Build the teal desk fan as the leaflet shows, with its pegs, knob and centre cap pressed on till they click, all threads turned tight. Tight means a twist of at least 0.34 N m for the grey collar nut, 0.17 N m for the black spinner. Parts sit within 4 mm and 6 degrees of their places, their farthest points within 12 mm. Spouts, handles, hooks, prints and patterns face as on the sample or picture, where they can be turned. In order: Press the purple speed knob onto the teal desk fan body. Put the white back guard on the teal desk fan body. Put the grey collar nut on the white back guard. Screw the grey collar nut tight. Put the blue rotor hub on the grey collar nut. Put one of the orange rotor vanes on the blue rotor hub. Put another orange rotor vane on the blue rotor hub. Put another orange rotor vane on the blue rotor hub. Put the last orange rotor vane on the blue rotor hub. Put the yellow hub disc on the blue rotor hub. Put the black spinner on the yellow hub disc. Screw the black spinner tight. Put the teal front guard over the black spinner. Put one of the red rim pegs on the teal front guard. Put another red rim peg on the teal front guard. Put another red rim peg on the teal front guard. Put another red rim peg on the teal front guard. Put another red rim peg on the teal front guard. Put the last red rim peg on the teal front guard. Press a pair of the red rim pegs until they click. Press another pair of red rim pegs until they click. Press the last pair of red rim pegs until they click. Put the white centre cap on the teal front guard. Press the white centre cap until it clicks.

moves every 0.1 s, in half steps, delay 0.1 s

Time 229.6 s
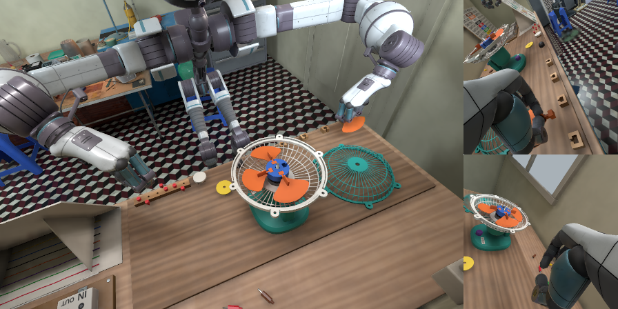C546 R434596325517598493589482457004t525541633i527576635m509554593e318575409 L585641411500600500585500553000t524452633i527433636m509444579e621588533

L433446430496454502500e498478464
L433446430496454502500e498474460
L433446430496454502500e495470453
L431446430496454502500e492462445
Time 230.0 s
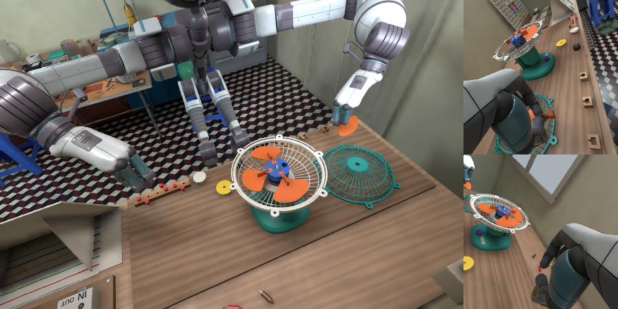C546 R434596325517598493588482457004t525541633i527576635m509554593e318575409 L574632399499600499567501574000t524452633i527433636m509444579e621583525

L431444428494454501500e489458438
L431444428494454501500e485452434
L433446428496454500500
L433446430496456500500
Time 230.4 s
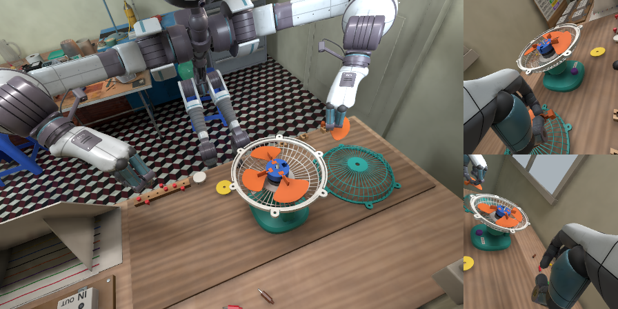C546 R434596325517598493588482457004t525541633i527576635m509554593e318575409 L559620383499600497537503593000t524452633i527433636m509444579e619575512

L431446428496454500500
L431446428496454500500e460436409
L430450426496454498500
L430456426496454498500
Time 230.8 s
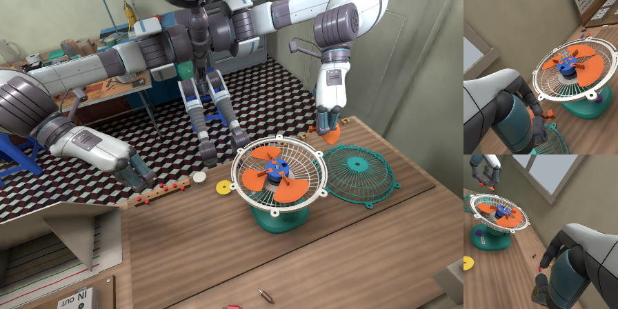C546 R434596325517598493589482457004t525541633i527576635m509554593e318575409 L546609368500600496507504600000t524452633i527433636m509444579e613564495

L426470421496452498500e434446390
L426484421496454498500e424446389
L430500426496458498500e421460393
L441514435496464498500e428474408
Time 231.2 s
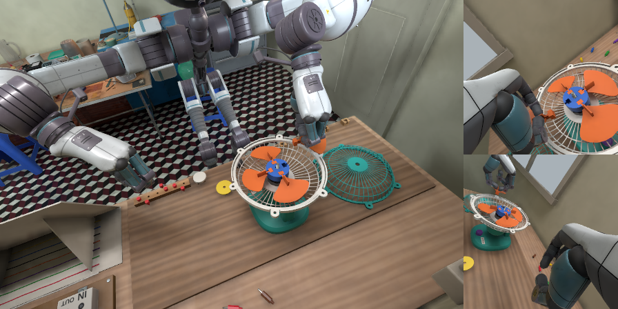C546 R434596325517598493589482457004t525541633i527576635m509554593e318575409 L531604353502600495476506597000t524452633i527433636m509444579e600553474

L464530460498476498500
L486534484
L500524500
hold
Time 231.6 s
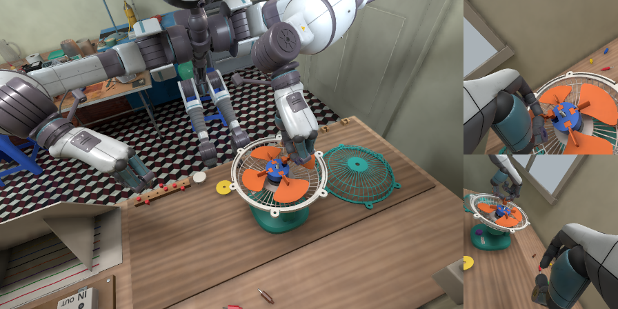C546 R434597325517598493588482457004t525541633i527576635m509554593e318575409 L525609346504600495462507592000t524452633i527433636m509444579e590551461

L502502500
hold
hold
hold
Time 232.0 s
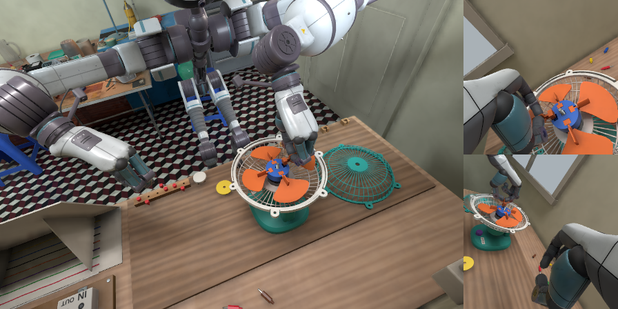C546 R434596325517598493588482457004t525541633i527576635m509554593e318575409 L525610346504600494463507593000t524452633i527433636m509444579e590551461

L500504500500498500500
L500510502
L500512502500498498500
L500512500
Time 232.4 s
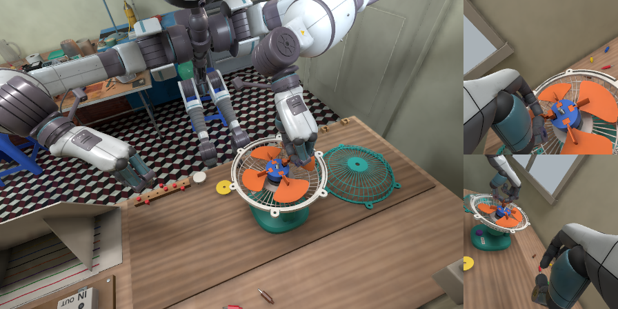C546 R434596325517598493588482457004t525541633i527576635m509554593e318575409 L525611347504600494462507592000t524452633i527433636m509444579e590552460

L498512500
L500514500
hold
hold
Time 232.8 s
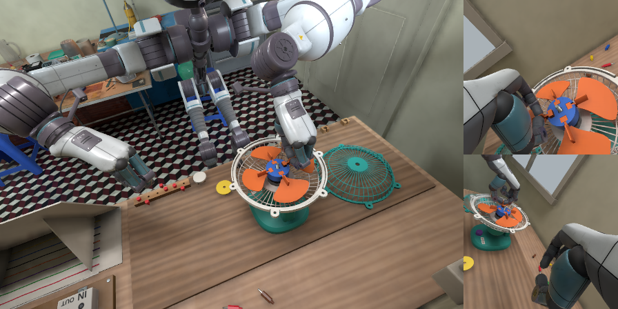C546 R434596325517598493588482457004t525541633i527576635m509554593e318575409 L525613346505600494461507592000t524452633i527433636m509444579e590553460

hold
L500502500
L502506500
L502510500498500500500
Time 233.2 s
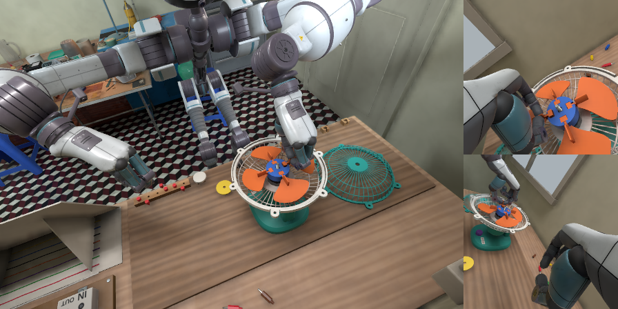C546 R434596325517598493588482457004t525541633i527576635m509554593e318575409 L525614346505600494461507592000t524452633i527433636m509444579e590553460

L502510500
L500508502
Le500494502
hold
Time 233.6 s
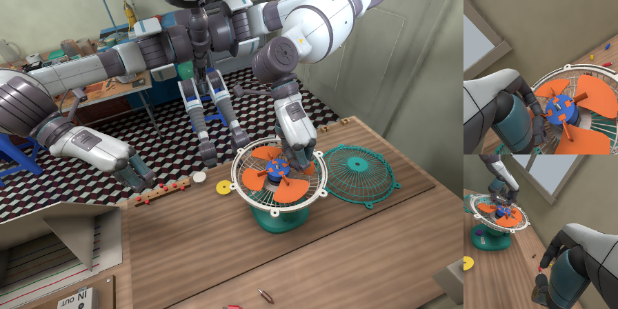C546 R434596325517598493588482457004t525541633i527576635m509554593e318575409 L525615346505600493461508592000t524452633i527433636m509444579e591554460

hold
hold
Lt501494497i502508495
Lt501498499i501504498
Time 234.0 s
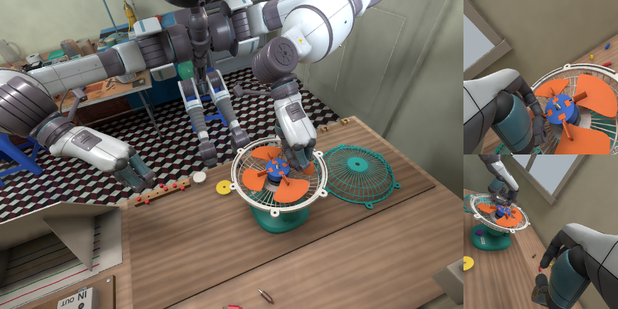C546 R434596325517598493588482457004t525541633i527576635m509554593e318575409 L525615347505600493461508592000t524452633i527433636m509444579e591553460

Lt500501500i500499500
hold
Lt500501500
Lt500501500i500499500
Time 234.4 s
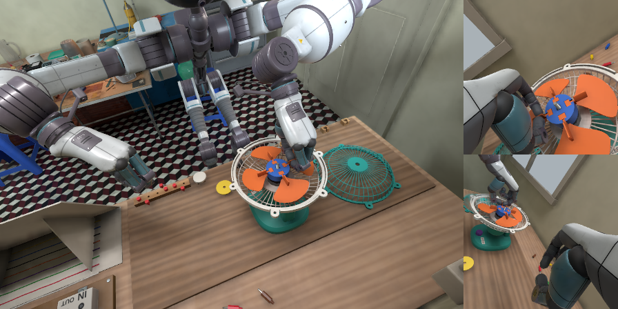C546 R434596325517598493588482457004t525541633i527576635m509554593e318575409 L525615347505600493461508592000t524454633i527432636m509444579e591553460

Lt500502500i500498500
Lt500507500i499492499m500501503
Lt500508500m500502508
Lt500505500i499495500m500502509
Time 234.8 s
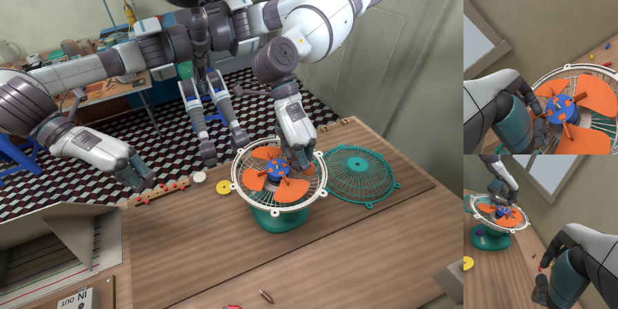C546 R434596325517598493588482457004t525541633i527576635m509554593e318575409 L525615347505600493461508592001t524457633i527427635m509445580e591553460

Lm500501509
L500492500m500500507
L500482500
L500466500
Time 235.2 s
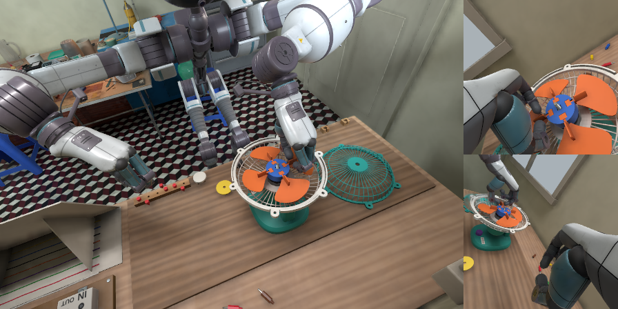C546 R434596325517598493588482457004t525541633i527576635m509554593e318575409 L525615347505600493461508592005t524461633i526424636m509446591e591553460

L500456500t500499500
L500454500t500498500
L500460500e493478505
L500474498
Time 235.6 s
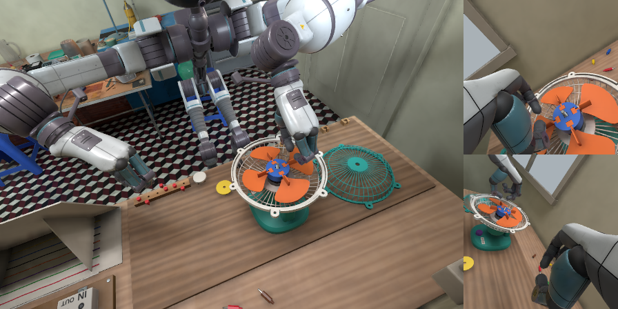C546 R434596325517598493588482457004t525541633i527576635m509554593e318575409 L525606347505600493462508592004t524460633i526424636m509446592e590551461

hold
hold
hold
Rt500499501i500501502
Rt500493508i499510510m499501509
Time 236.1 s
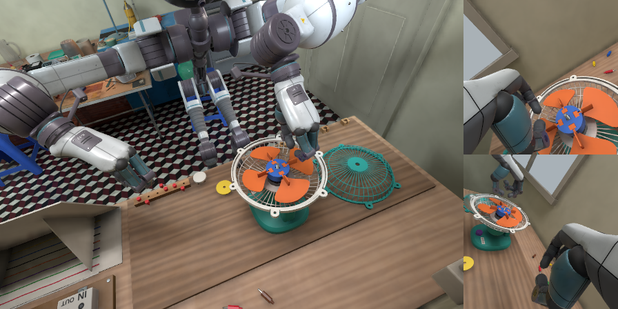C546 R434596325517598493588482457004t525541633i527576635m509554593e318575409 L525604346505600493462508592004t524459633i526424636m509446592e589548461

Rt500478518i498527519m498510533
Rt501458519i503544517m499542556
Rt498456511i504543507m501572550
Rt499469502i507525499m502557529
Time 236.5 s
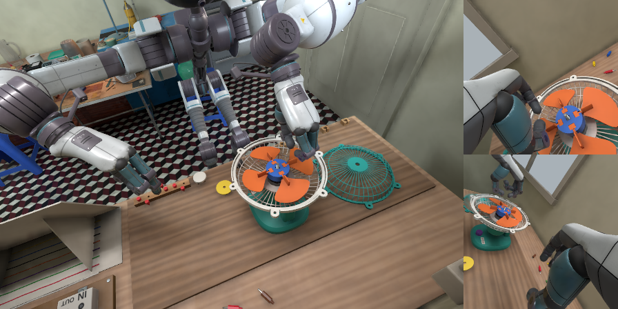C546 R434596325517598493588482457062t525511653i526613656m506575639e318575409 L525604346505600493462508592004t524459633i526424636m509446592e589548461

Rt497485498i506510498m502535505
Rt498493498m501515499
Rt498496499
R502502502t499505501i501496501m500498500 L502500502
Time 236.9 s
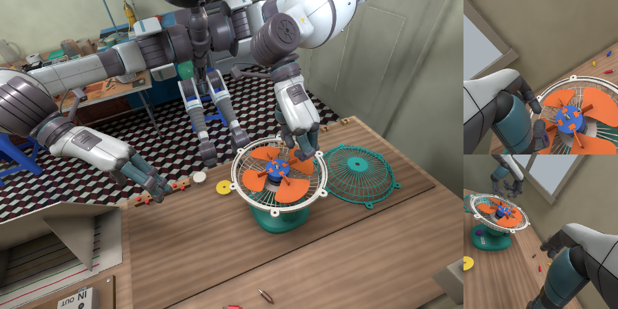C546 R434596325517598493588482457119t522487652i533630654m509627654e318575409 L525604346505600493462508592004t524459633i526424636m509446592e590548461

R507510511t500510501i500492501m500490500 L511498507500506500500
R516522522500500502500t500513501i500490500m500487500 L527496515500512500500
R530542541502500504500t500512500i500490500m500489500 L553494528498520502500
R544558557503500506500t500511500i500490500m500489500 L576492541496528502500e565526586
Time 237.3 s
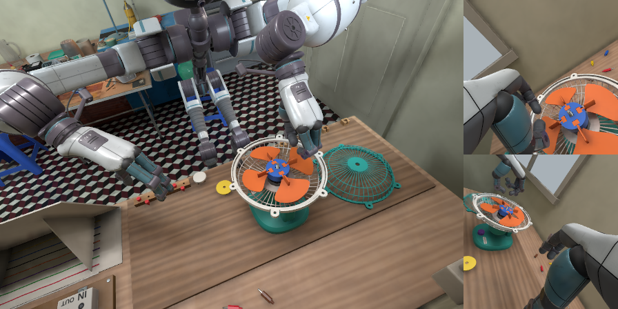C546 R435599328516598493589483457100t522498653i533620655m509618654e318575409 L528604348505600493467508594004t524459633i526424636m509446592e592549464

R551568568505500509500t500511500i500490500m500489500 L591490550496534502500e571532602
R554568572503498508500t500507500i500489500m500495500 L593488552496536500500e567536606
R552570572503498506500t500506500i500495500m500495500 L593488551496536502500e561542605
R551574570503500506500t500504500i500495500m500496500 L593490551496536502500
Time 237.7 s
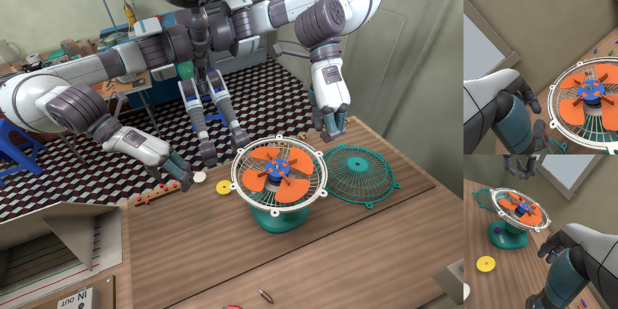C546 R446613342510599496590489457077t522509653i533607655m509607654e318576409 L546602358503599489489511599004t524459633i526424636m509446592e605555482

R551572570505500507500t500501500i500499500m500499500e518500484 L595488551498536502500
R555572570505500507500t500506500i500496500m500497500e524496479 L595488551498536502500
R564568559503500506500t500501500i500498500m500499500e540496466 L595490549498536502500
R574568544503500508500t500505500i500497500m500497500e553498454 L593490549498536504500
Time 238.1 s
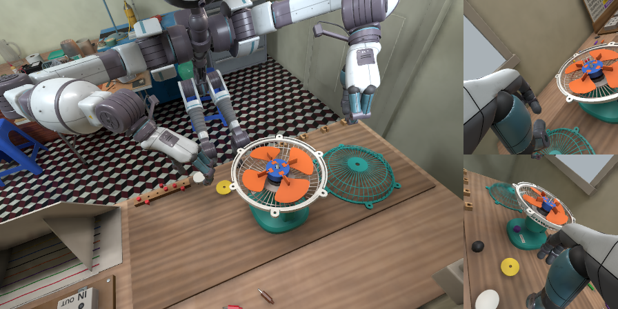C546 R456627356506600499590494456070t522514653i533604655m509604654e321577406 L564599368499599486514514598004t524459633i526424636m509446592e614565502

R580566525503500506500t500498500i500499500m501500500e568500445 L591492548498534504500
R575564510503500506500e570500447 L587492546498534502500
R550556503i500501500m500501500e550504463 L570492536498528502500
R520548500 L548494525500520502500
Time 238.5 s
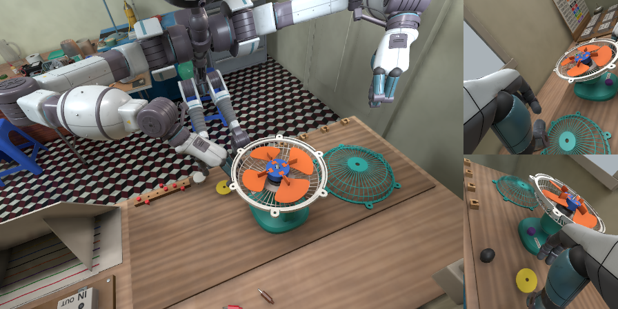C546 R471640360500600501590500456069t522513653i533603655m509603654e334577396 L582597377494599484536517592004t524459633i526424636m509446592e619572516

R502526500 L521496512
R496512500
L500500500500500498500
hold
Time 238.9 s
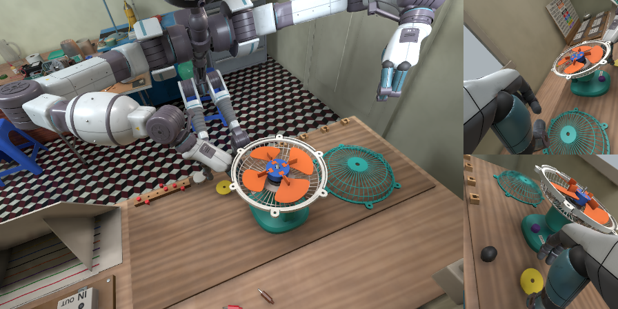C546 R472645360501600501590500456070t521513653i533603655m509603654e337578393 L586596380492598484542517589004t524459633i526424636m509446592e619574518

L502500500500500500500
hold
hold
R500510500
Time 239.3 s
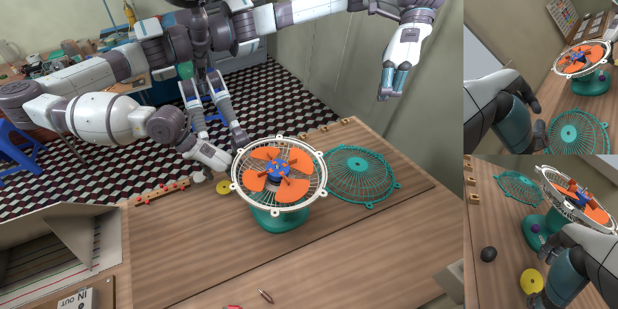C546 R472645360501600501590500456070t521513653i533603655m509603654e337578393 L586596380492598484542517589004t524459633i526424636m509446592e619574518

R500520500502498500500
R500530500
R500530500
R500530502
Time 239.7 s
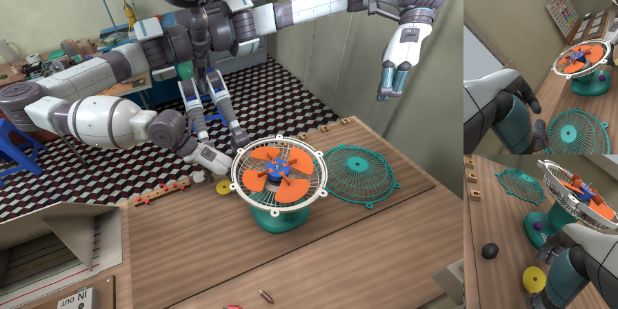C546 R472649360500600502590500457070t521513653i533603655m509603654e337580393 L586596380492598484542517589004t524459633i526424636m509446592e619574518

R500524500
R500514500
R500506500
hold
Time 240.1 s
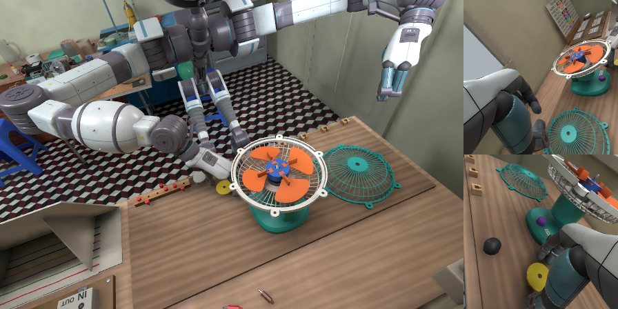C546 R472653360500600501590500457070t521513653i533603655m509603654e337582392 L586596380493598484542517589004t524459633i526424636m509446592e619574518

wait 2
Rt500504500i500497500m500497500
Rt500506500i500495500m500495500
hold
Rt500504500i500495500m500495500
Rt500504500i500495500m500495500
